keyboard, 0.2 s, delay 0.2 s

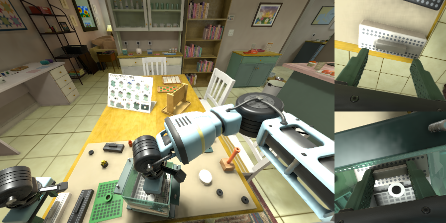R -17 473 156, 18 98 -3, -14 0 -99, 49. L -449 537 104, -20 98 -2, 9 0 -100, 64. Base. Camera 618, 0 62 78, 100 0 0

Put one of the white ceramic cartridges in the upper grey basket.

R> f10 x10
